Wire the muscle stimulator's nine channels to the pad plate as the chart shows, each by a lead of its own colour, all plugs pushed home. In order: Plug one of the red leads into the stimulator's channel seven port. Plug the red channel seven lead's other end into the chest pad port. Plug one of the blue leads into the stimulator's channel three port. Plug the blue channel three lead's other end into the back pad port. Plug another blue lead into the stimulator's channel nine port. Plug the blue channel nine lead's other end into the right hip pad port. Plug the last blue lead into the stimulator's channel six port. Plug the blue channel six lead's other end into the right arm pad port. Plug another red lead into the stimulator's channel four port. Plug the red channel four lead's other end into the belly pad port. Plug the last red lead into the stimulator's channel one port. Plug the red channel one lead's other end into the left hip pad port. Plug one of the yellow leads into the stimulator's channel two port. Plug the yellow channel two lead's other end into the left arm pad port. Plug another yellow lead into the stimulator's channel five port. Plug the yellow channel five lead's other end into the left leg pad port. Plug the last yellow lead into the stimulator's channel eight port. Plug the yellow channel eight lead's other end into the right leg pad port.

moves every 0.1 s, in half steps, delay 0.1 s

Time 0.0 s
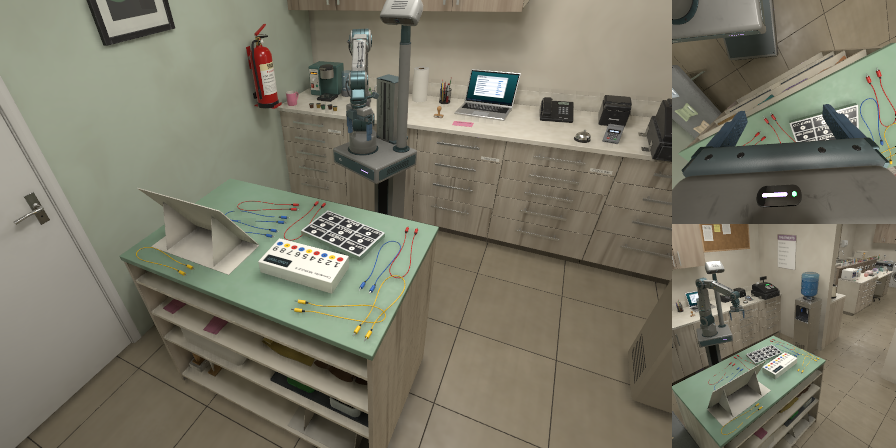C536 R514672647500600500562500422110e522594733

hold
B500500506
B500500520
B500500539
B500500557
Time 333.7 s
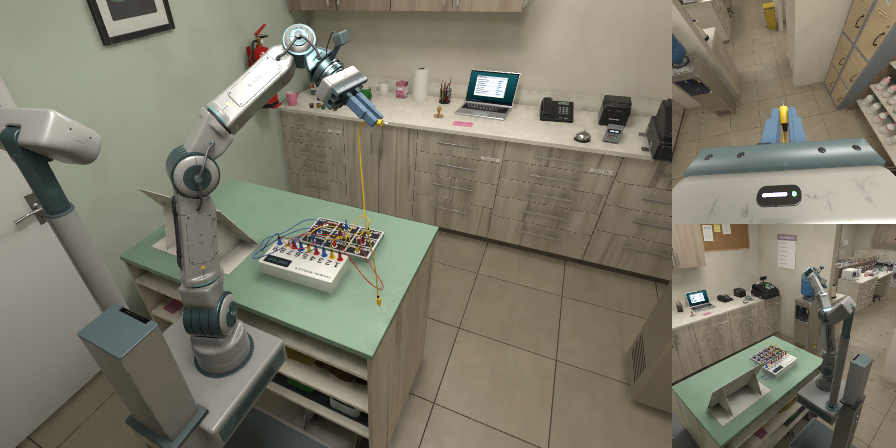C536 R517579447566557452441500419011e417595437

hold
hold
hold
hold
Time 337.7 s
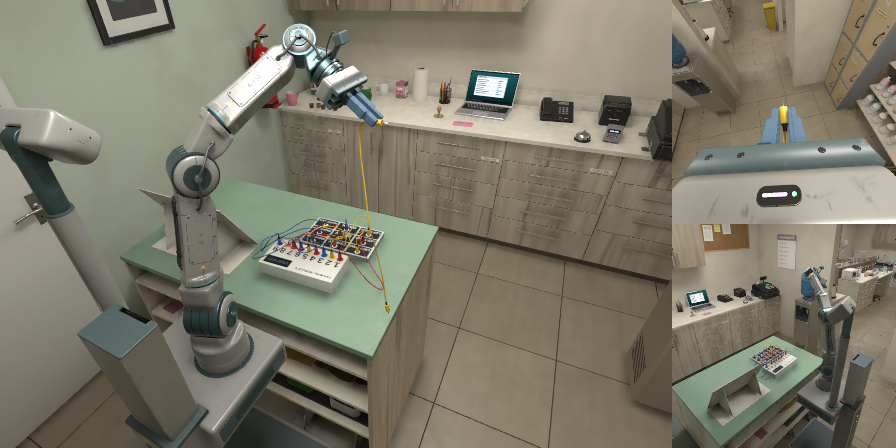C536 R517579447566557452441500419011e417595437

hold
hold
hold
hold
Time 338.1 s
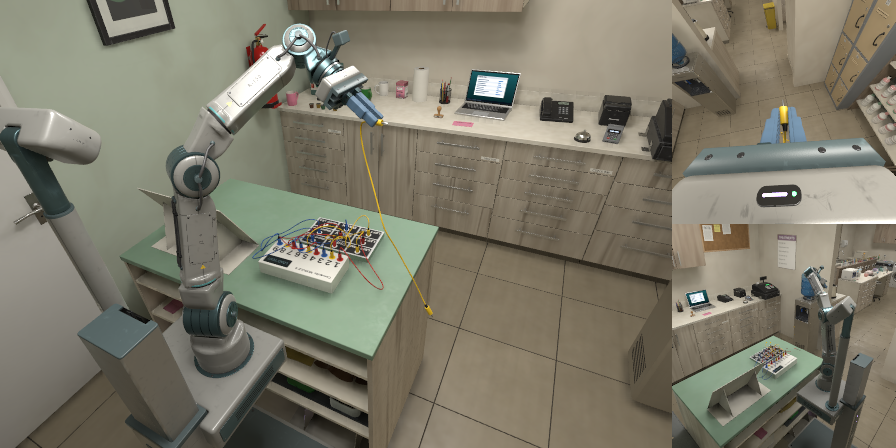C536 R517579447566557452441500419011e417595437

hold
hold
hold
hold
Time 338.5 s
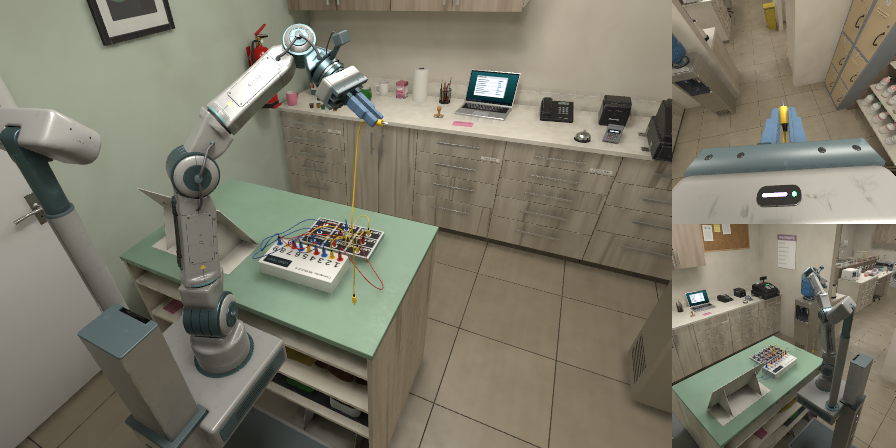C536 R517579447566557452441500419011e417595437

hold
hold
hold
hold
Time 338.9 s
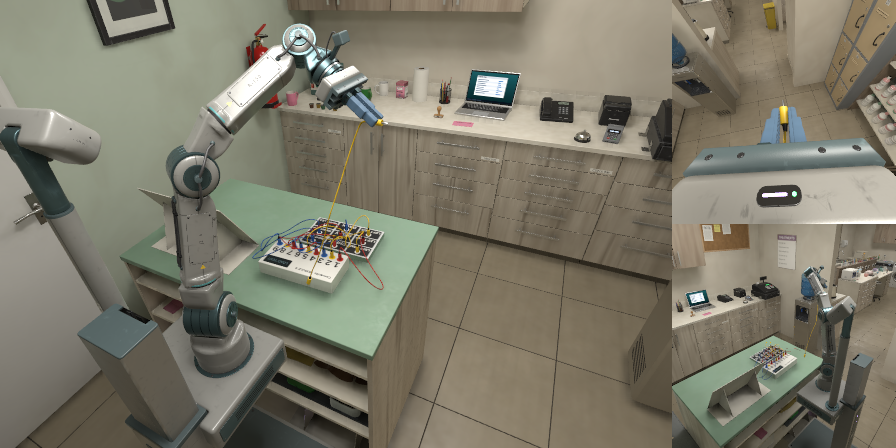C536 R517579447566557452441500419011e417595437

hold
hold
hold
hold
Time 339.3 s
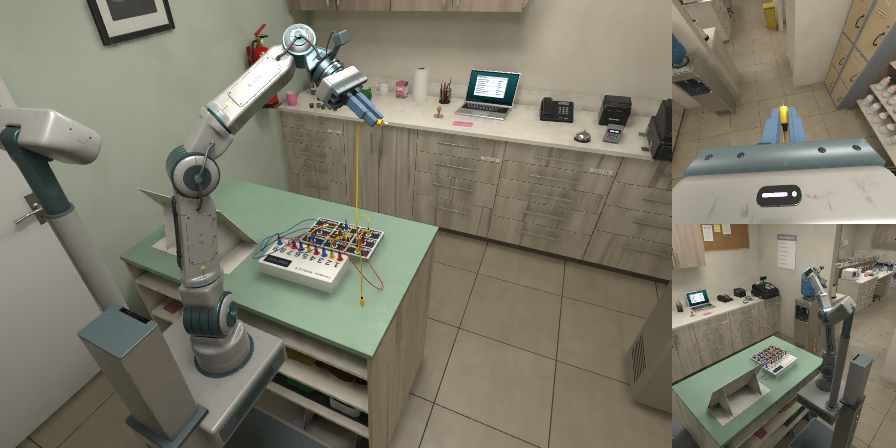C536 R517579447566557452441500419011e417595437

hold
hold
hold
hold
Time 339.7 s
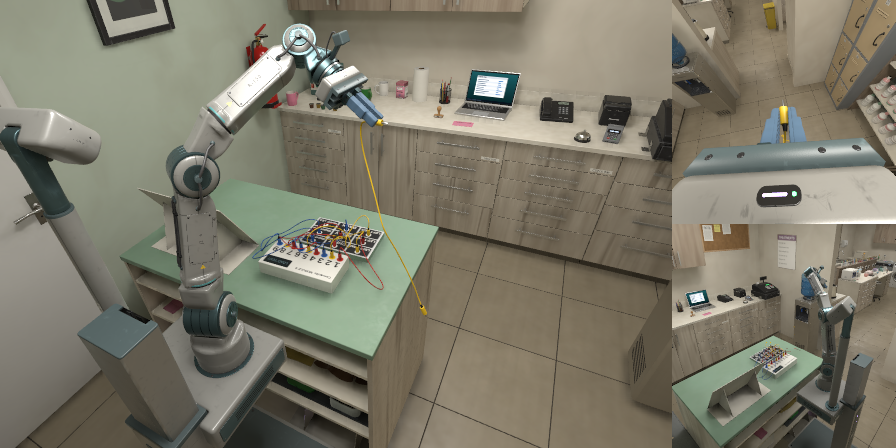C536 R517579447566557452441500419011e417595437

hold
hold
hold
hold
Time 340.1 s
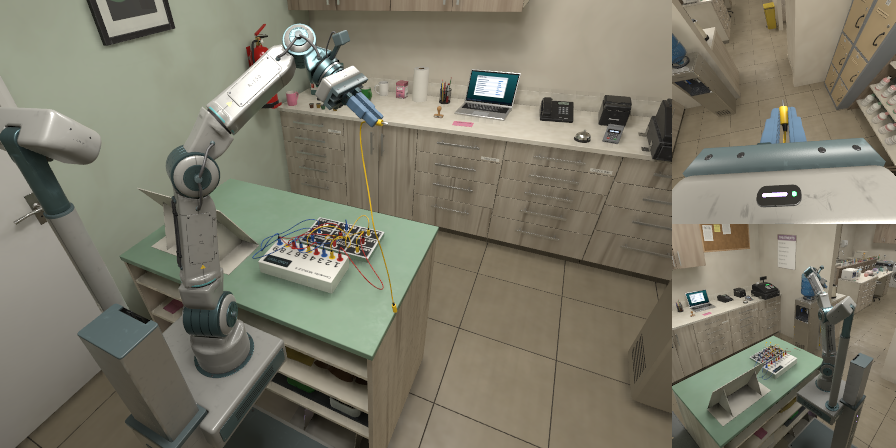C536 R517579447566557452441500419011e417595437

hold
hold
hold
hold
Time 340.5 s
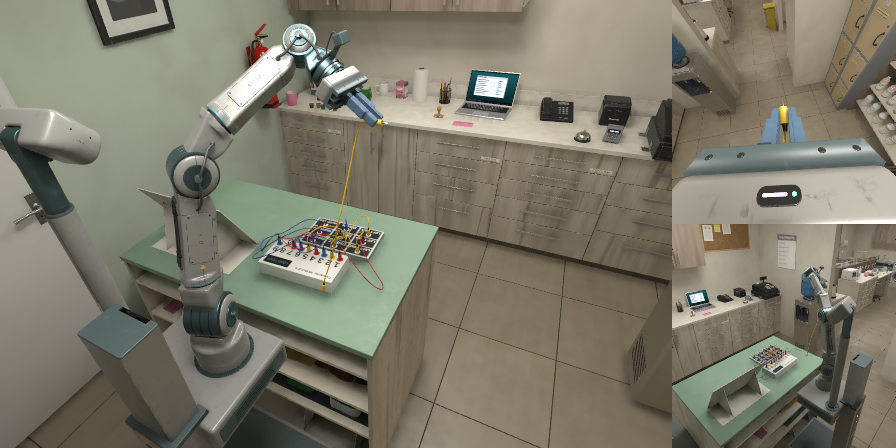C536 R517579447566557452441500419011e417595437

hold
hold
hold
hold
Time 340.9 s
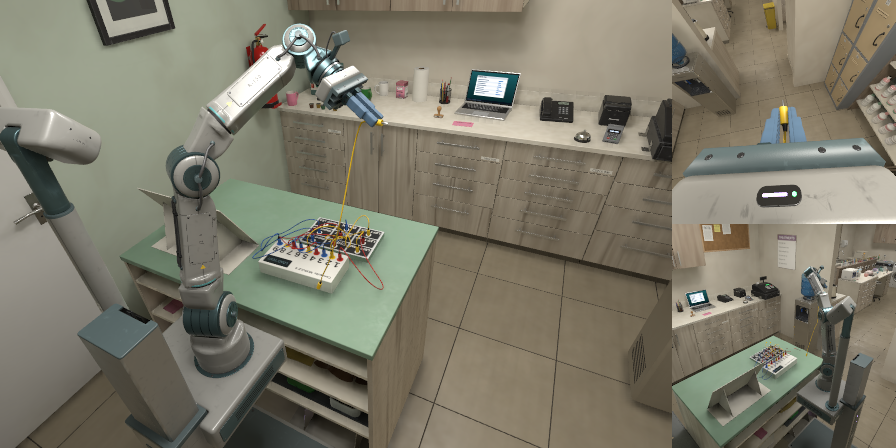C536 R517579447566557452441500419011e417595437

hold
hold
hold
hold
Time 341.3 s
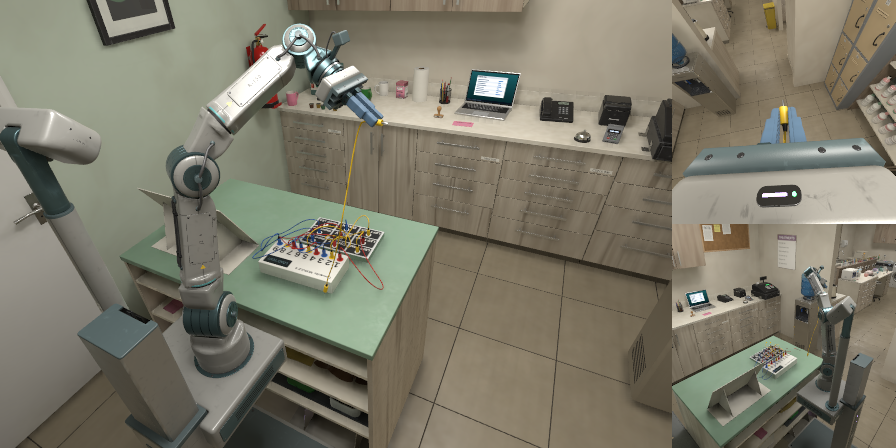C536 R517579447566557452441500419011e417595437

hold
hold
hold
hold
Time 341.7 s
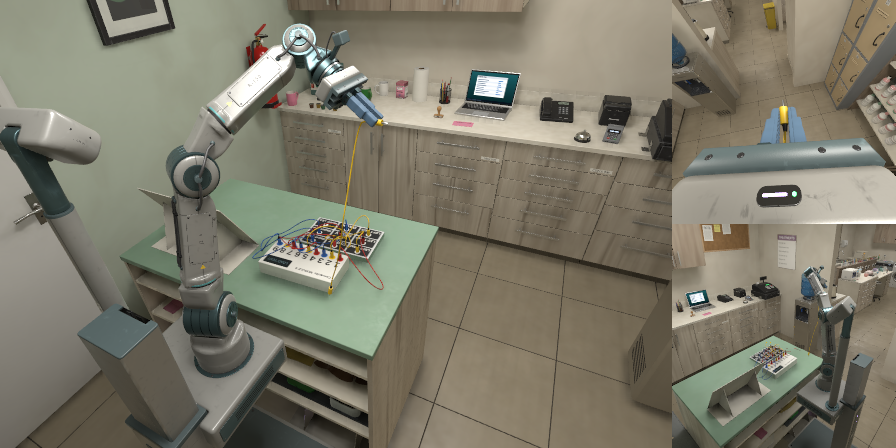C536 R517579447566557452441500419011e417595437

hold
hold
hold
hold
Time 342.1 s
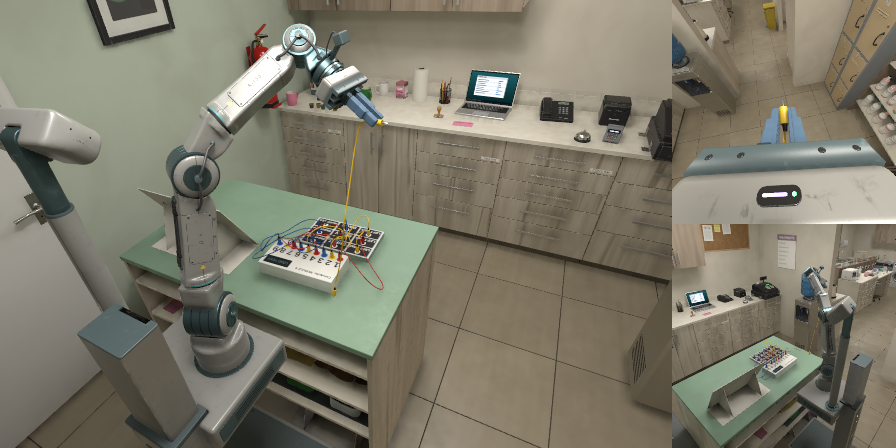C536 R517579447566557452441500419011e417595437

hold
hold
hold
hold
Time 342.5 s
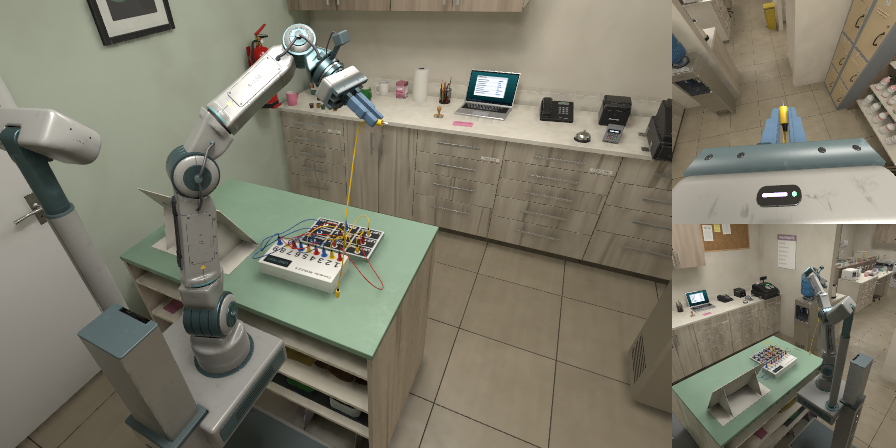C536 R517579447566557452441500419011e417595437

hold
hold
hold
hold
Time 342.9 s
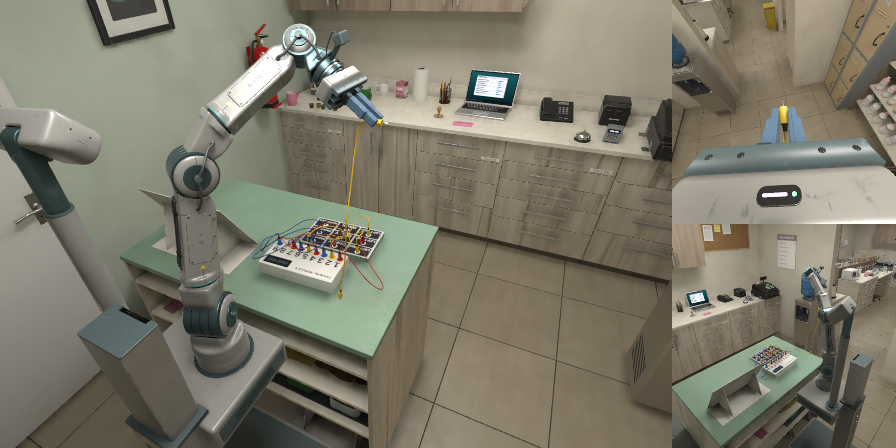C536 R517579447566557452441500419011e417595437

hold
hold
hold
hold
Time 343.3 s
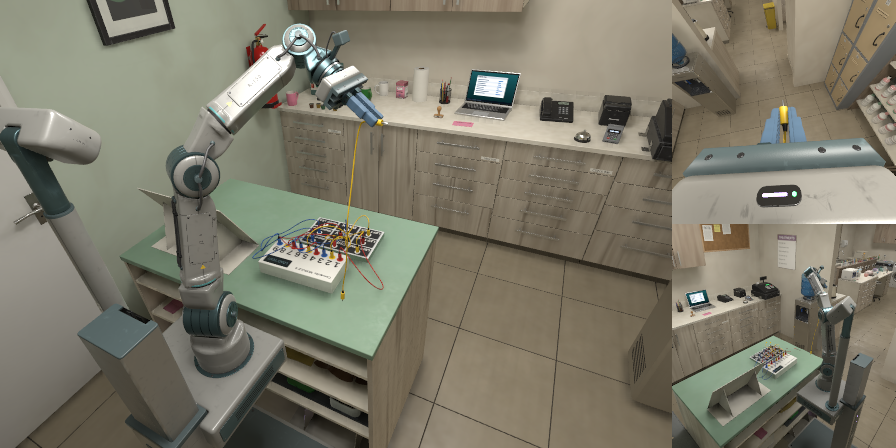C536 R517579447566557452441500419011e417595437

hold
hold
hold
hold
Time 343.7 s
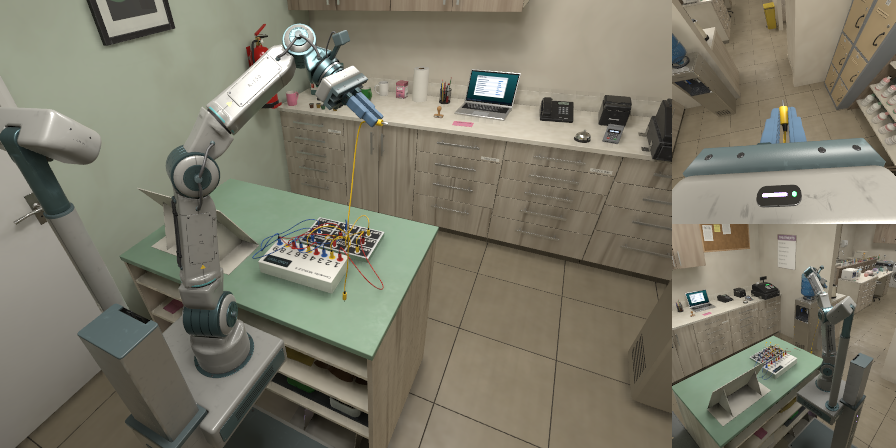C536 R517579447566557452441500419011e417595437

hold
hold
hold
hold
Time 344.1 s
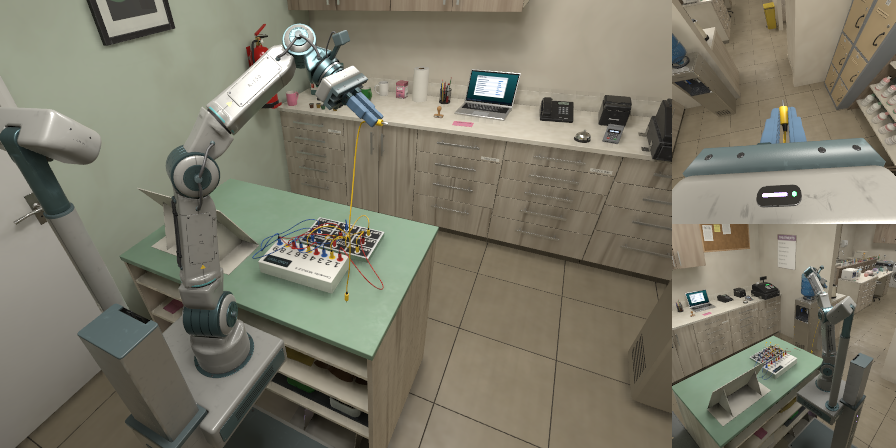C536 R517579447566557452441500419011e417595437

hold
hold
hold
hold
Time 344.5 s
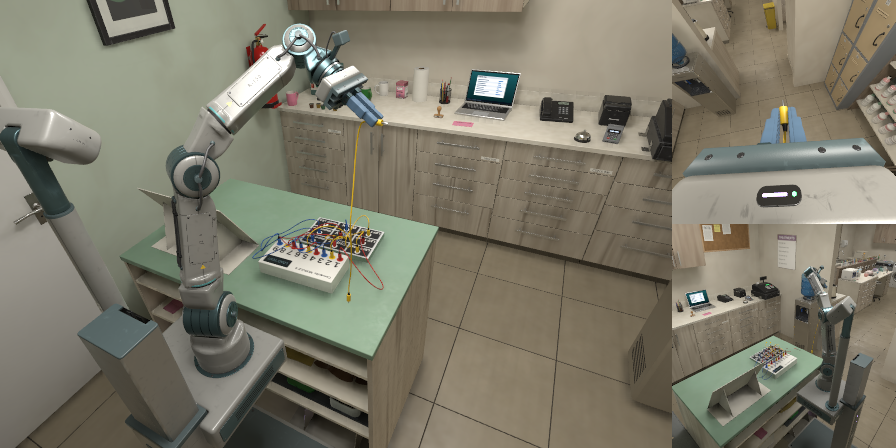C536 R517579447566557452441500419011e417595437

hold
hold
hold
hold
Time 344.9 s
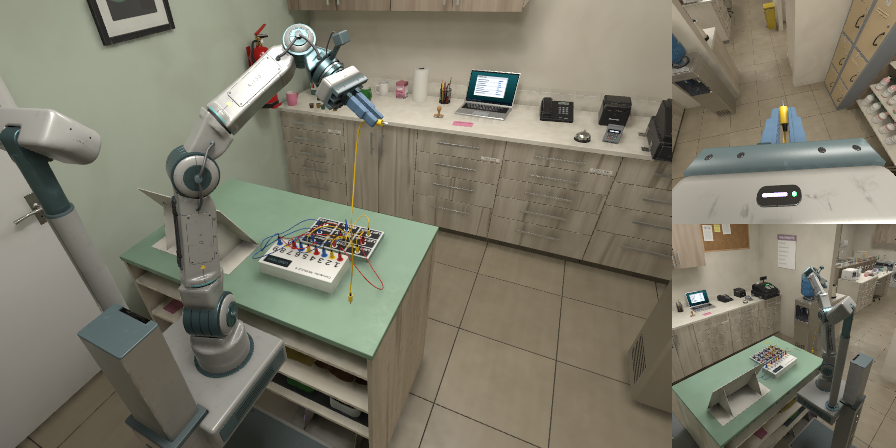C536 R517579447566557452441500419011e417595437

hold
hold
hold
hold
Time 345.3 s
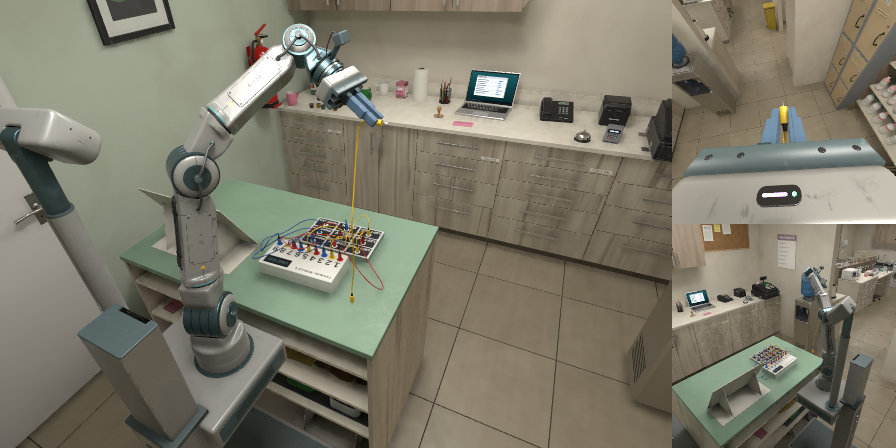C536 R517579447566557452441500419011e417595437

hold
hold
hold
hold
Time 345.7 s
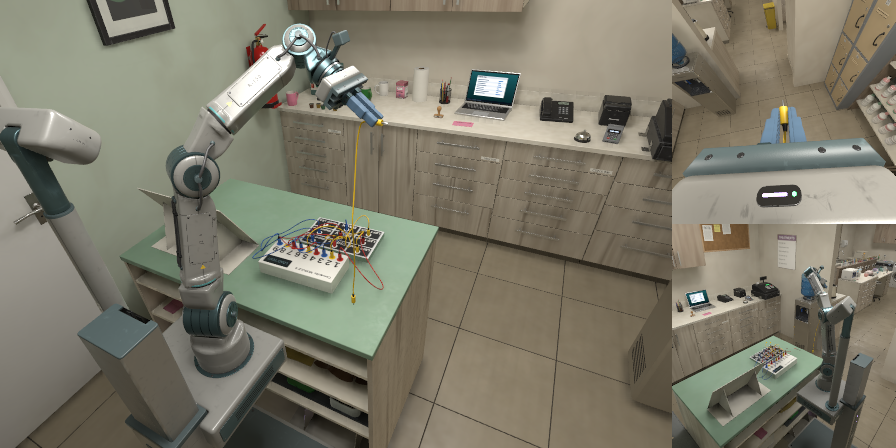C536 R517579447566557452441500419011e417595437

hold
R500532500
R500566500
R498602501
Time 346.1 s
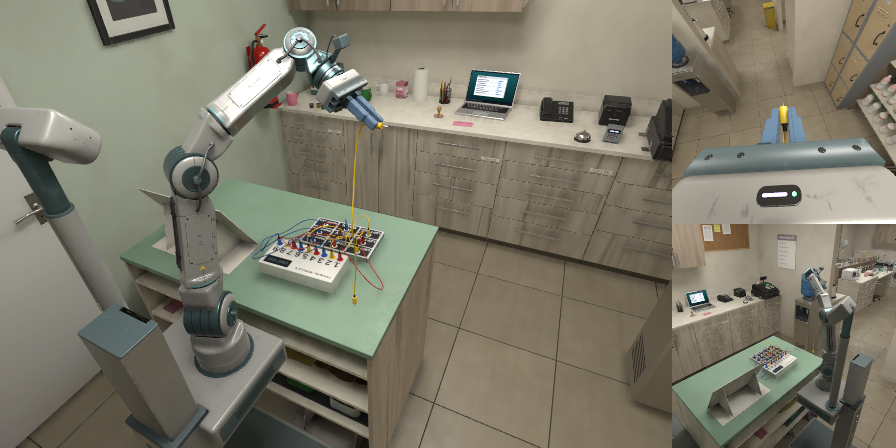C536 R517585448566557451441500419011e415594431

R494620507501500502500
R474624534508504508500
R450612559512510516500
R432600581515512521500
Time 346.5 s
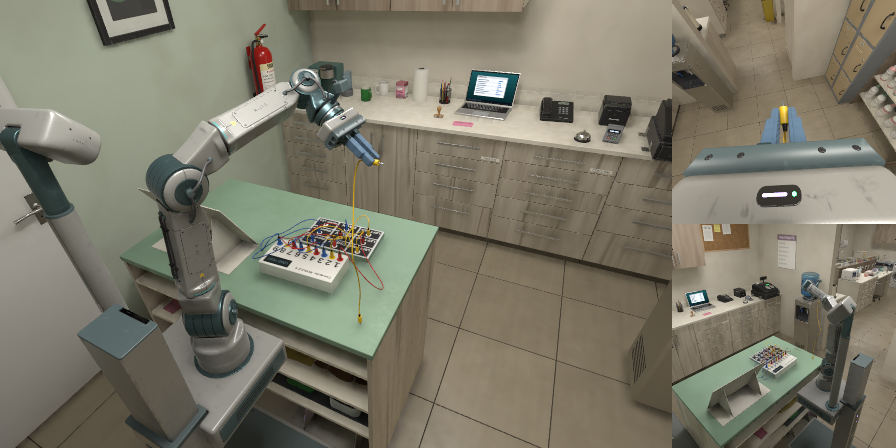C536 R513608453563562452439501421011e414594422

R426596587516512523500
R426594587518514524500
R426592587521514522500
R426590587522520525500
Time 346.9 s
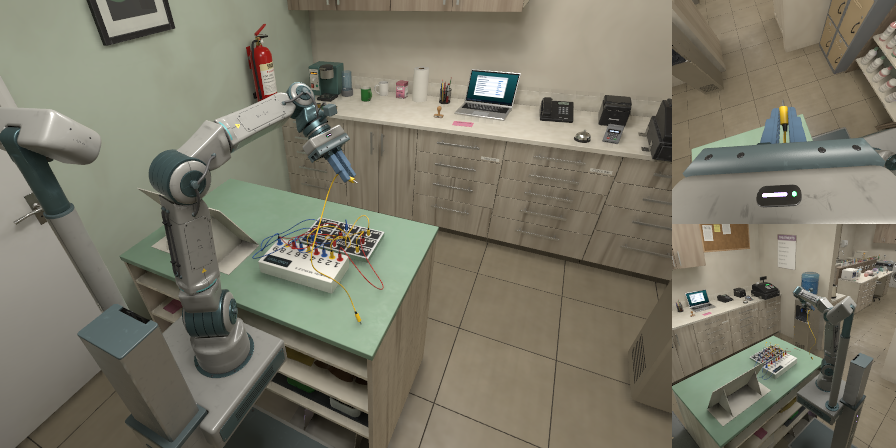C536 R498627471548575455432500427011e413594430

R429588584528528527500e490508564
R432588581532536528500e492510564
R429588584534538526500
R427590581536540527500
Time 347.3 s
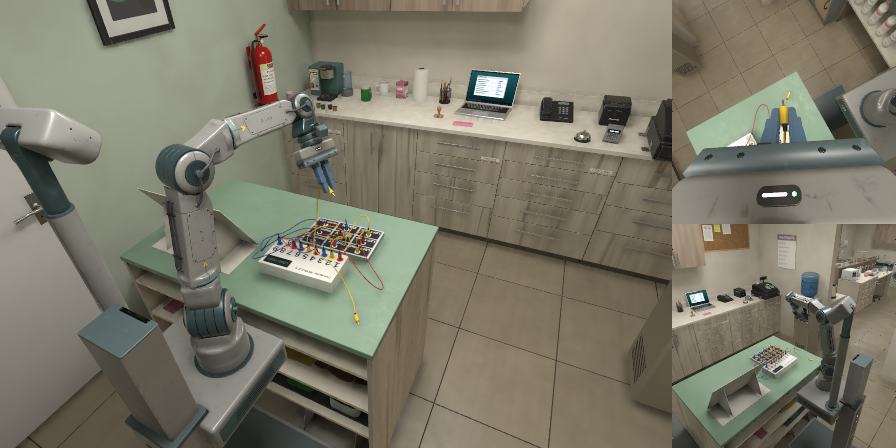C536 R484645488525590464417501444011e412596442

R429590582539540523500
R431590582540540520500
R429588584543540516500
R426588587544540514500
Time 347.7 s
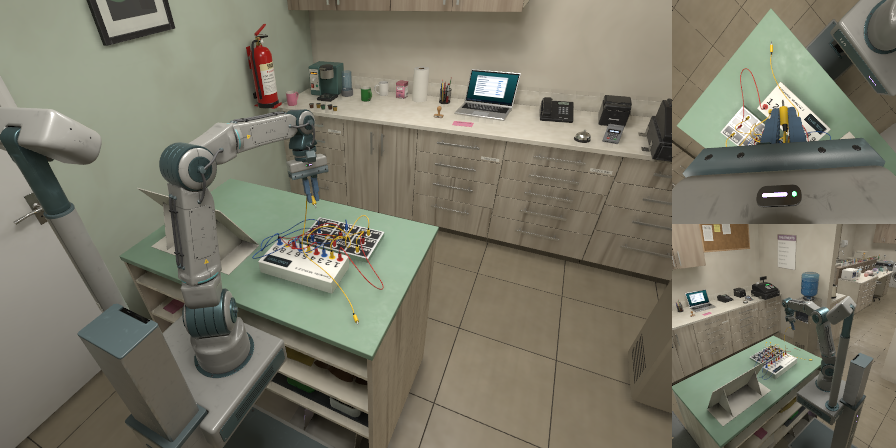C536 R470663505505599486405500469011e411597445

R426588587544540512500
R427586590543538508500
R427586590545538504500
R427584590546540500500
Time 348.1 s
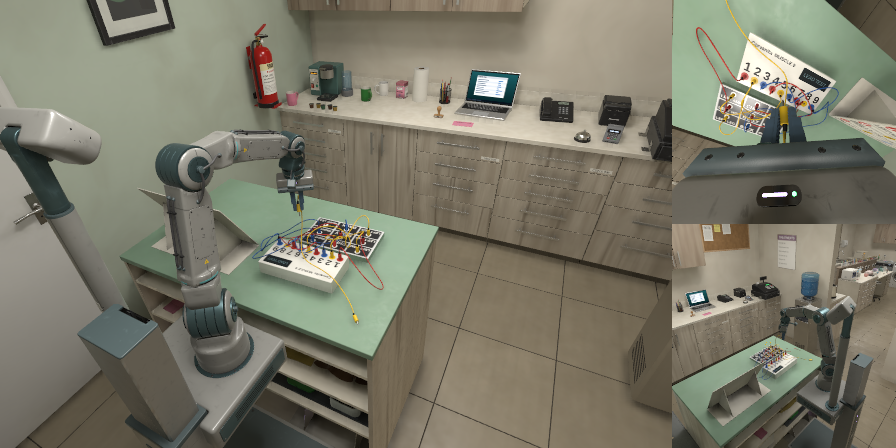C536 R455681523499599515400500496011e410596444

R428584586546540498500
R437586578545538496500
R449586563541536493500e471508529
R467582543536530491500e473510536
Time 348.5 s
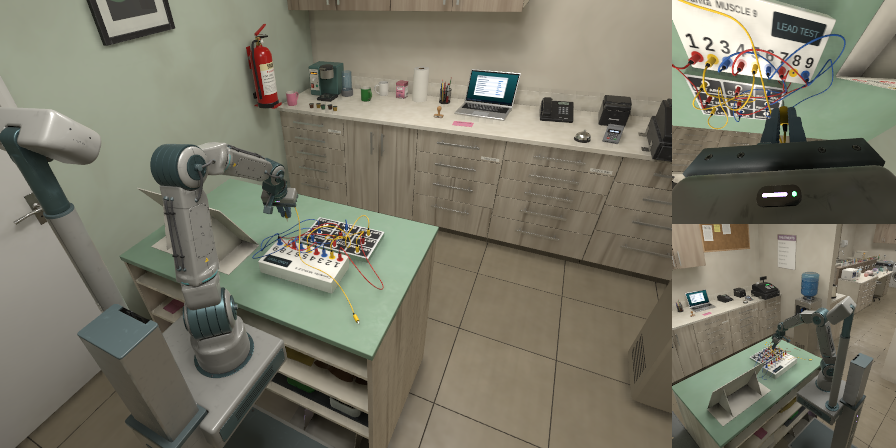C536 R443699538509591541403500523011e406597447

R480574526527524491500
R492570514523520492500
R495568511521518493500
R496566507519516493500
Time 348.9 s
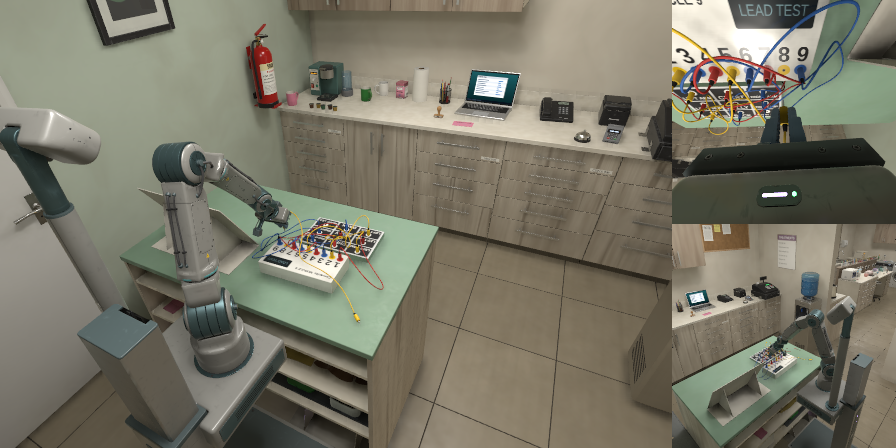C536 R440714542522582554407500538011e406600456

R496562505514512494500
R496558505
R497546503
R498524501
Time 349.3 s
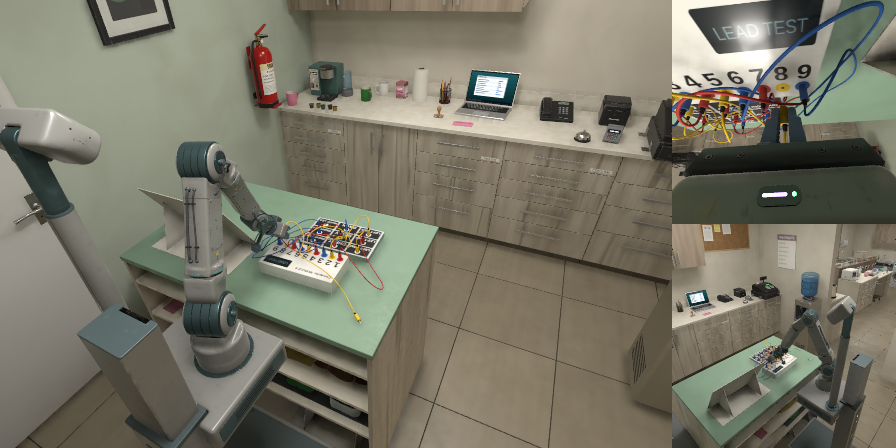C536 R439725543527578557410500543011e414604465

R498506499
hold
hold
hold
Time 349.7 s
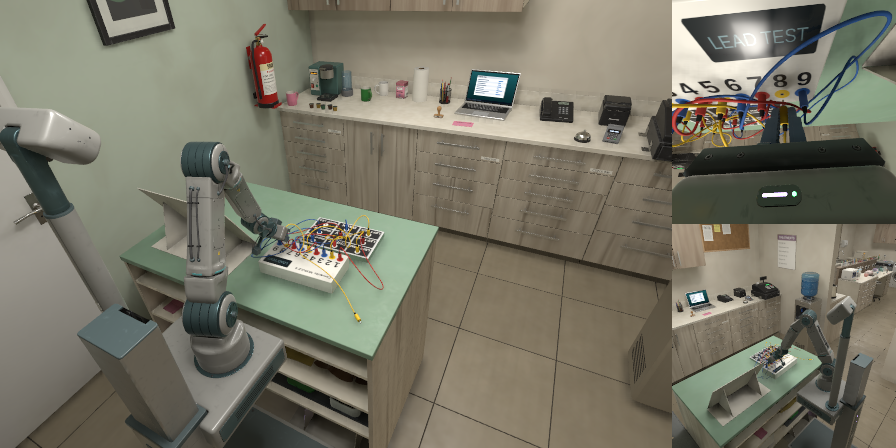C536 R439726543527578557410500543011e414605465

hold
hold
hold
R502508499502502501500
R502516499503502503500
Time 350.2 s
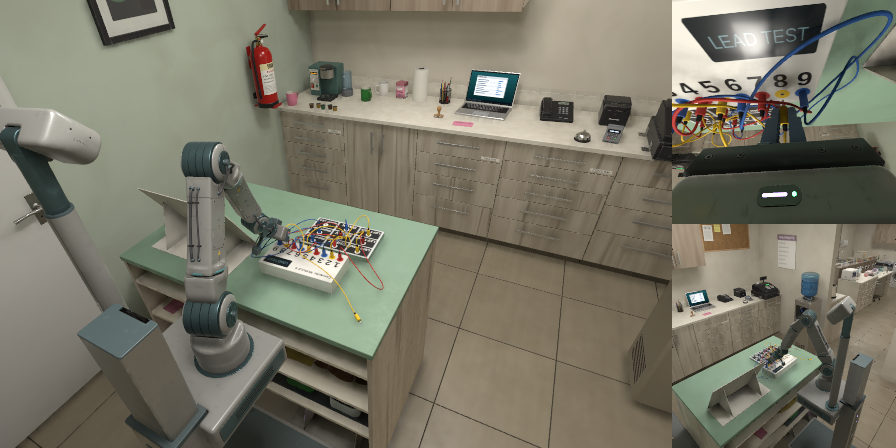C536 R439726543527577557410500543011e414605466

R502518499503500503500
R500514500
R498512499
R500516500
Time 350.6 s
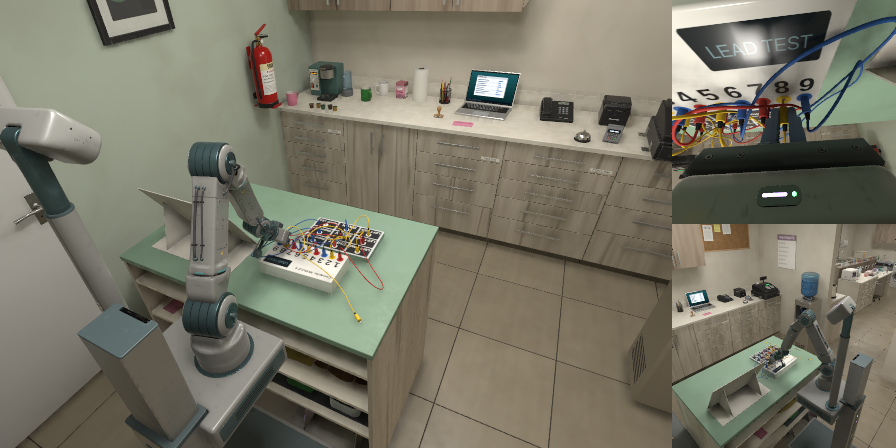C536 R439729543526577559410498543011e417606468

R500522500
R500526500
R502526501
R502526501
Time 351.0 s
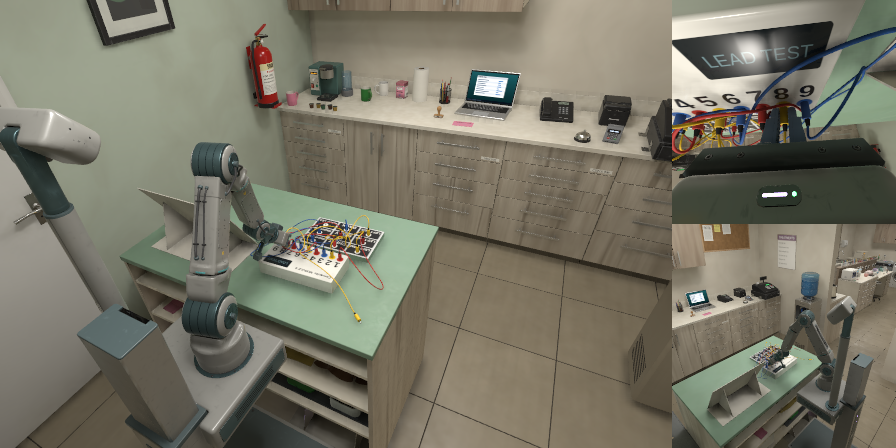C536 R439731543527576560410498543011e419608471

R502516501
R501508498
R501502498
R501498498
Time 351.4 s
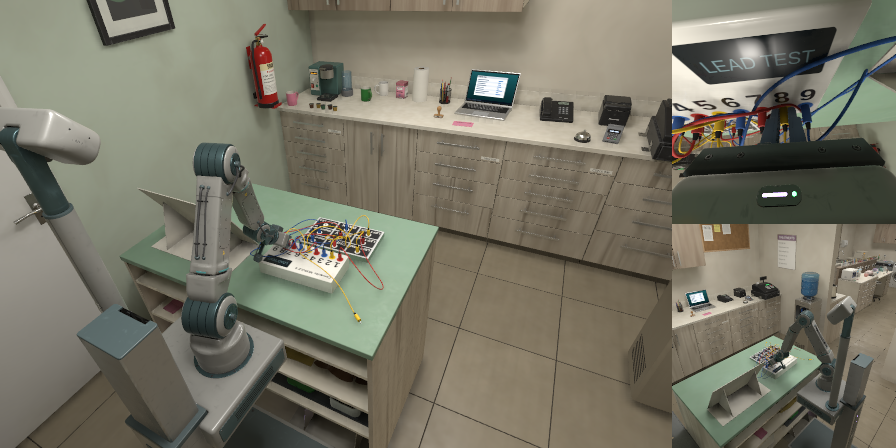C536 R439732543526576560410498543011e419608470

R501496498
hold
hold
R501496498500500500511
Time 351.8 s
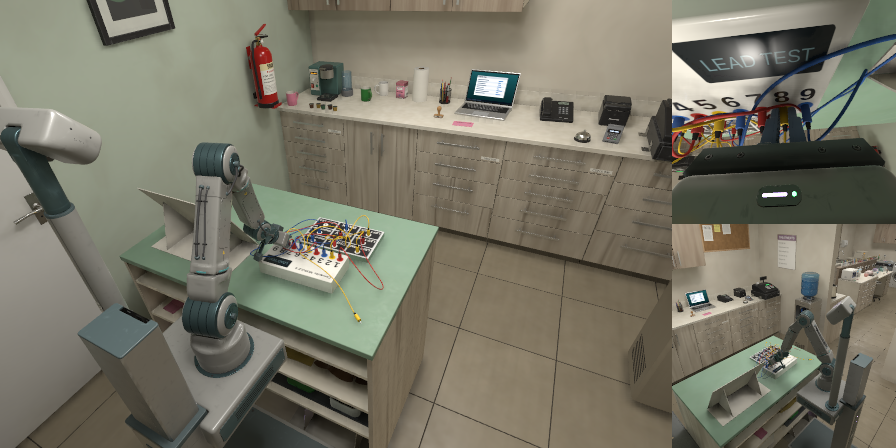C536 R439732543526577559410498543011e418608470

hold
hold
hold
R498486493
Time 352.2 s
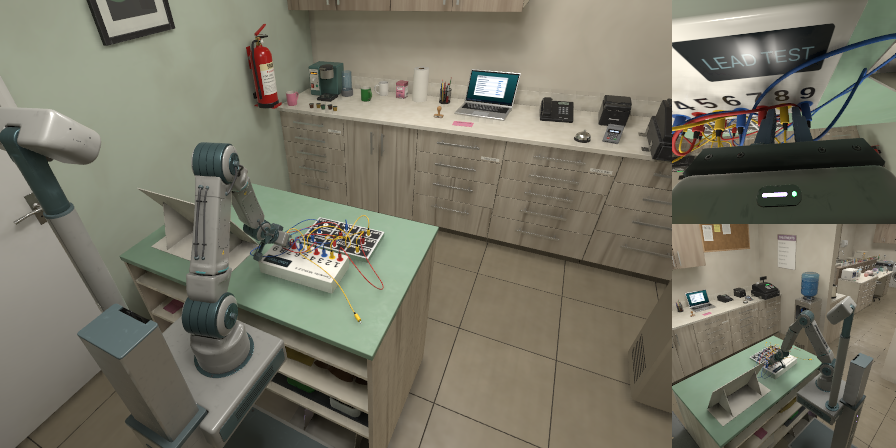C536 R439732543526577559410498543022e418608470

R490458476
R482422460501494498500
R473394447498484499500
R485388436495476496500
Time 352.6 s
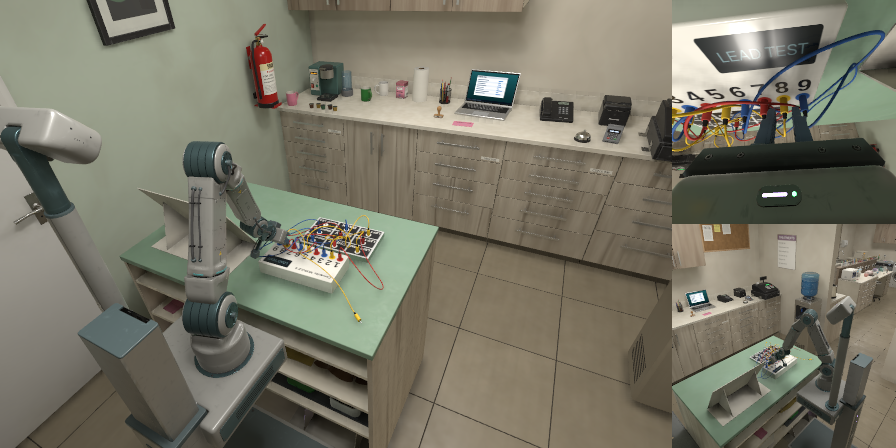C536 R437721538525576559409498541022e413599454

R502398426491470495500
R531436419483472493500
R562480420471480492500
R583516419461486491500
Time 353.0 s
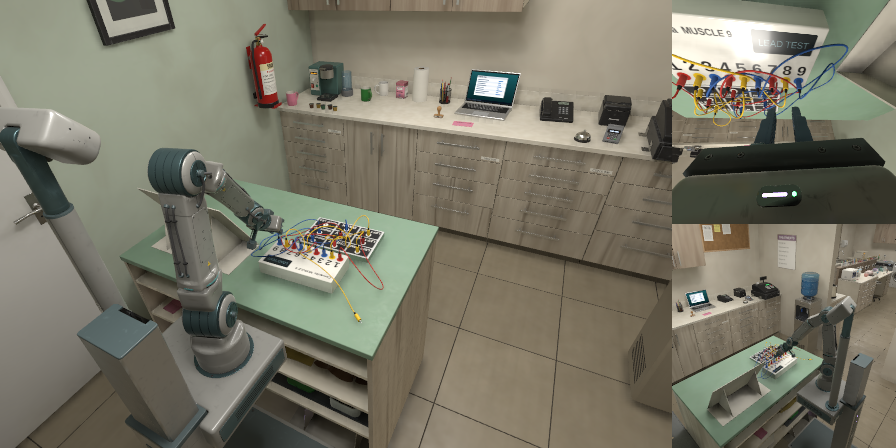C536 R439704523516580557403504523022e410594430

R599534414455492491500
R608540404450494494500
R614540403443494494500
R613540407441492496503
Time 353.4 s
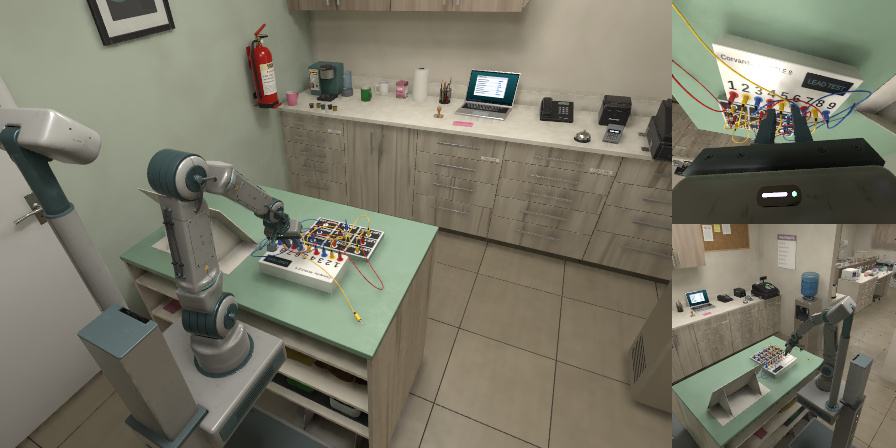C536 R457710505517594531402513514022e414595434

R610540412439490495500e548520574
R602538418441488496500e553526579
R585534433441484496500
R569532447442482498500
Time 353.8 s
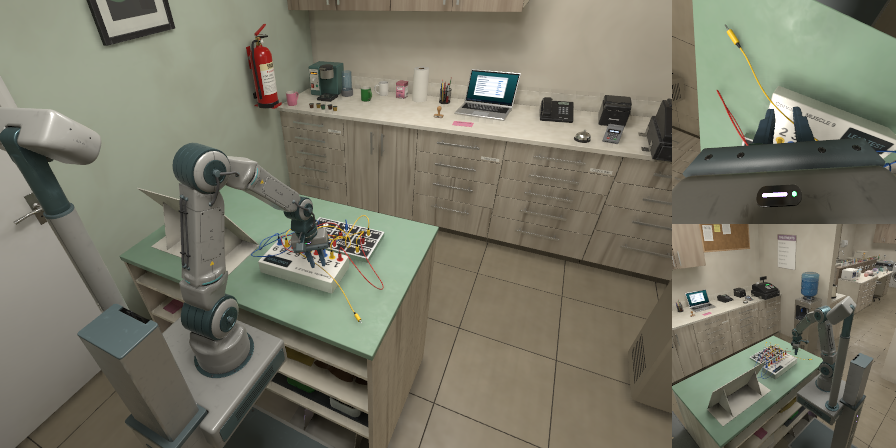C536 R477717488517598493402517499025e424599449

R564540451442482498500
R568552449444486501500
R569568447443486503500
R566574450443488505500
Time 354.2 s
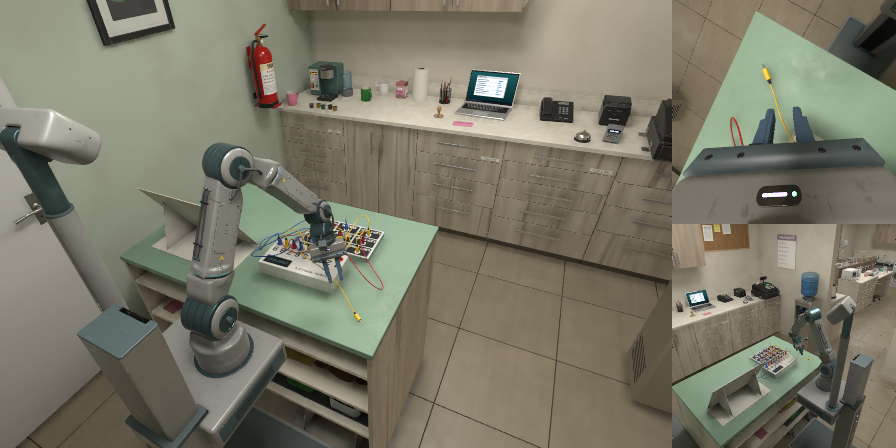C536 R490726478519589459402512482025e434610468

R553572459447486504500
R539562472457486505500
R519536483475490501500
R508514494
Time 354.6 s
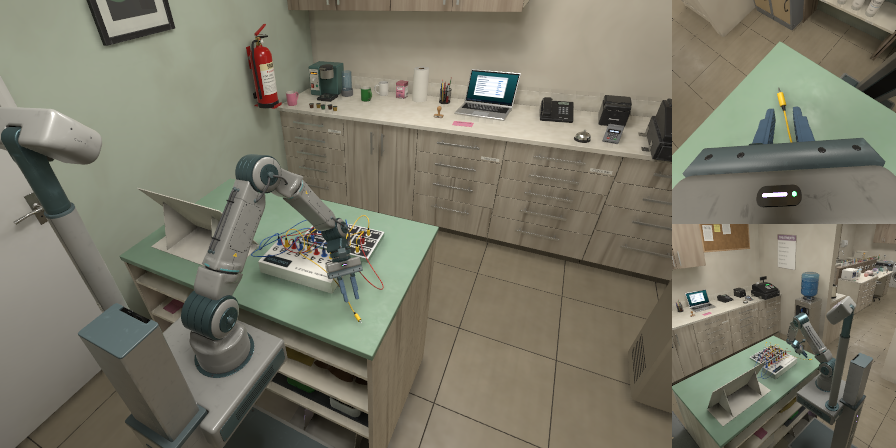C536 R500739470520572433404500471025e442627485

hold
hold
hold
R499502496
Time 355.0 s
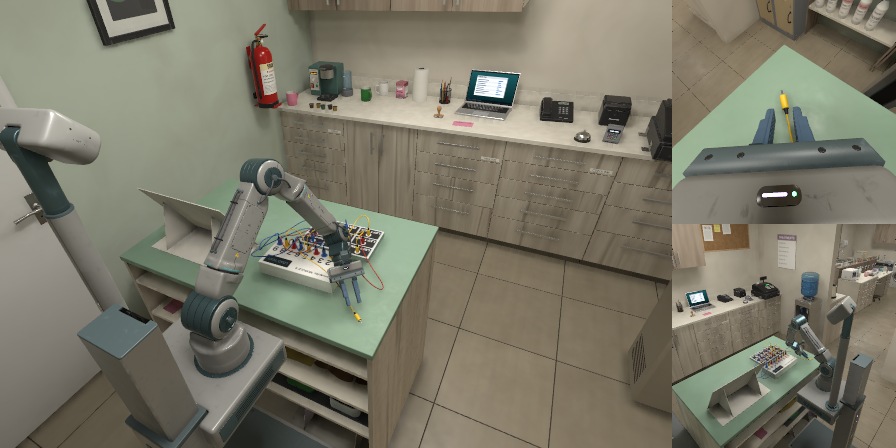C536 R500740470521570432405500470025e442627485

R505510481
R512520466
R513526462
R509526467
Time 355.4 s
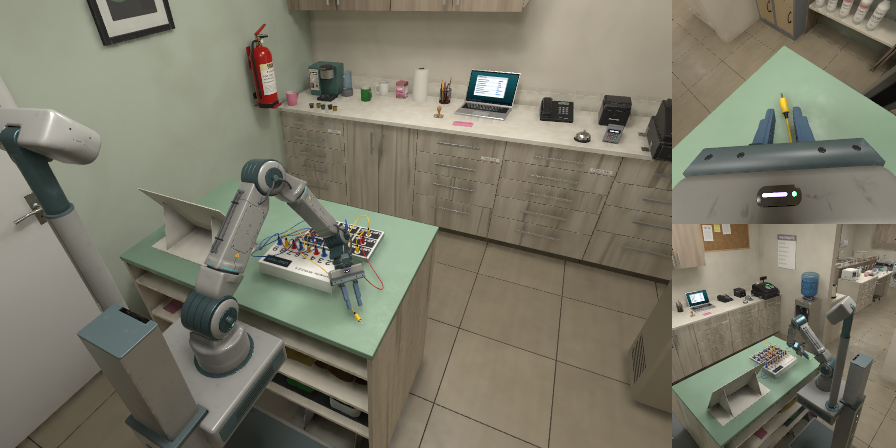C536 R502743465521571432404500470025e444628485

R505526481
R503528490
hold
R500508500
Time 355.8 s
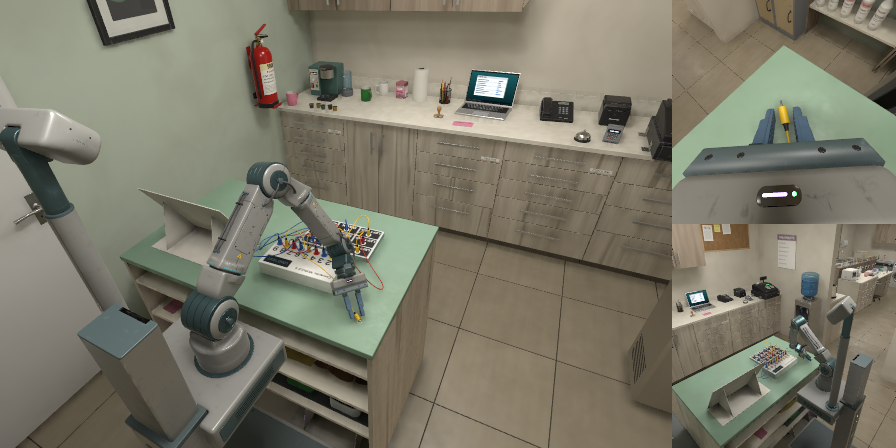C536 R502748462521570432405500470025e446631487

hold
R500506500499500502475
hold
R500506500502500501500
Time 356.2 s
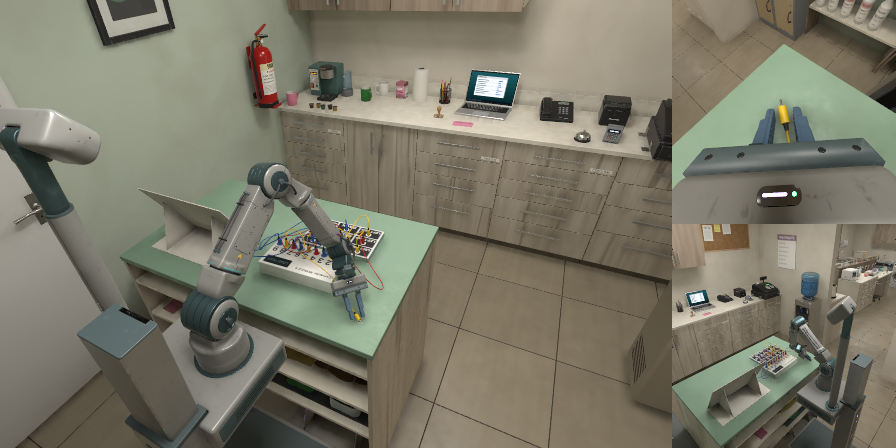C536 R503748462521570432405500470012e446631487

hold
hold
hold
R497470510
R494436523502502499500
